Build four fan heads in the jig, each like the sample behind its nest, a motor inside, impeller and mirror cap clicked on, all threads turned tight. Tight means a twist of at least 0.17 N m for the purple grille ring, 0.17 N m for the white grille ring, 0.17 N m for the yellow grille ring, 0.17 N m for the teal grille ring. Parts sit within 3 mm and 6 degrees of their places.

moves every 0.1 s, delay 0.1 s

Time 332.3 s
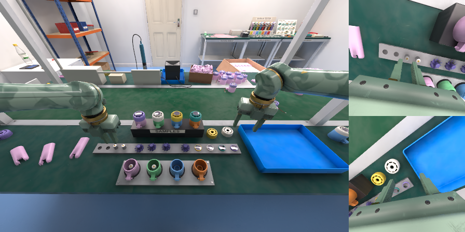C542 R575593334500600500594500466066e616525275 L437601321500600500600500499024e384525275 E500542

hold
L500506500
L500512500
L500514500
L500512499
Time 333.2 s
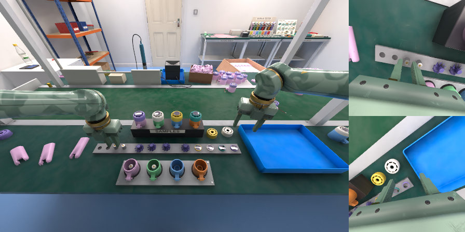C542 R575593334500600500594500466066e616525275 L437607321500600500600500499024e385528276 E500542

hold
hold
hold
L500498499
L500490499
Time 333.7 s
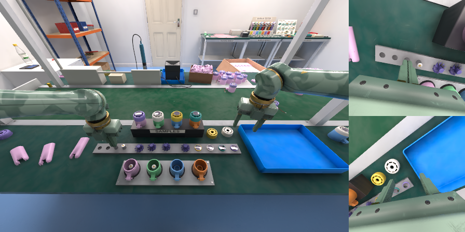C542 R575593334500600500594500466066e616525275 L437607321500600500600500499001e385528276 E500542

L502481499
L508471497
L517466494
L531474488
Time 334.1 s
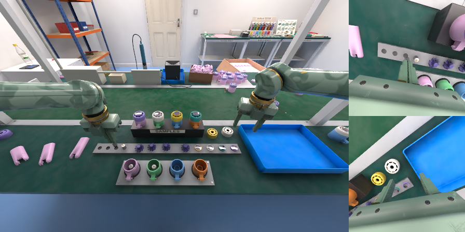C542 R575593334500600500594500466066e616525275 L440596320500600500600500499001e386522275 E500542

L543486484
L549494482
L550496482
L550496481e537485519
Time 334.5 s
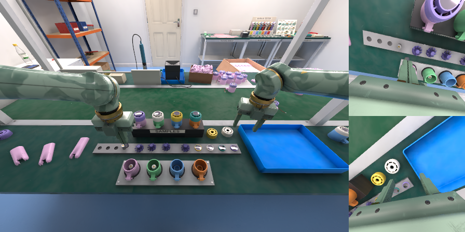C542 R575594334500600500594500466066e616525275 L459592313500600500600500499001e397516283 E500542

L550496482
L550497482
L550497482
L549496482
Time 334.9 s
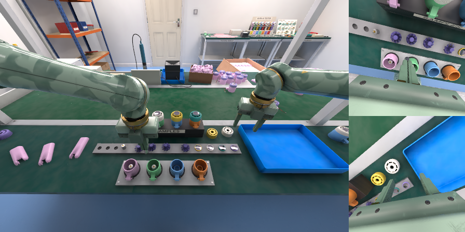C542 R575593333500600500594500466066e616525275 L480591305500600500600500499001e414510289 E500542

L550496482
L548497483
L542499485500499500500
L528505490
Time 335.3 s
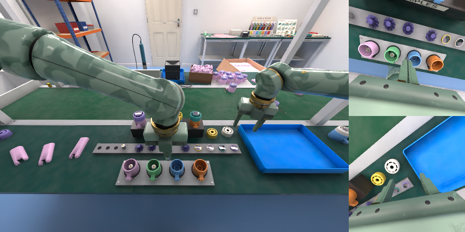C542 R575593333500600500594500466066e616525275 L499590299500600500600500500001e433507293 E500542

L515510494500500499500
L505508498
hold
hold
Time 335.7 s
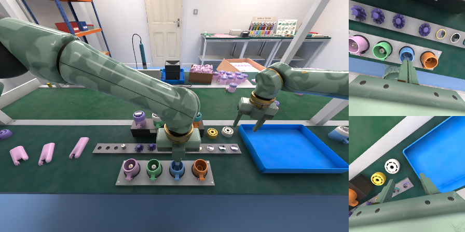C542 R575593333500600500594500466066e616525275 L504593297500600500600500500001e437509294 E500542

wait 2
L499508499
L499515499
L499520499
L499519499
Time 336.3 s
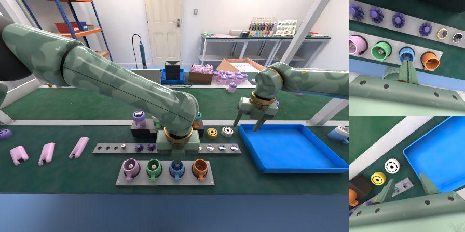C542 R575593333500600500594500466066e616525275 L503597297500600500600500500001e438512295 E500542

L499516499
L500512499
L500510500
L500512499
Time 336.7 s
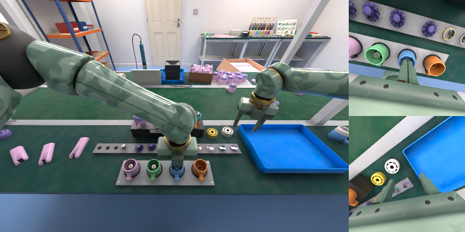C542 R575593333500600500594500466066e616525275 L503603297500600500600500500001e439515296 E500542

L499514500
L499515500
hold
L499511499
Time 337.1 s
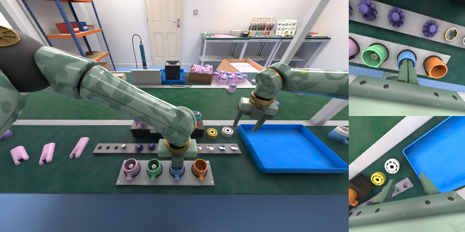C542 R575593334500600500594500466066e616525276 L503606298501600500600499500001e439517297 E500542

hold
hold
L499505499
L499501499
L499500499
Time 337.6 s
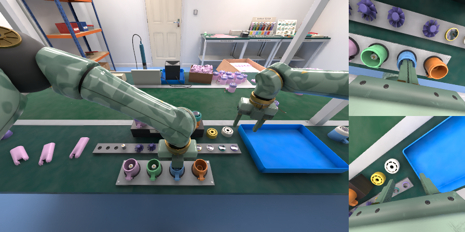C542 R575593333500600500594500466066e616525275 L503606297500600500600500500001e439516297 E500542

L499500499500500500510
L500500499500500500509
hold
hold
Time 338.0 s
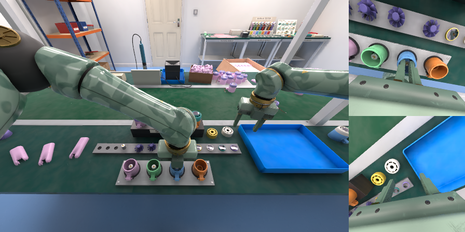C542 R575593333500600500594500466066e616525275 L503606297500600500600500500010e439516297 E500542

L500498500
L500490500
L498479500
L492468503
L484464506
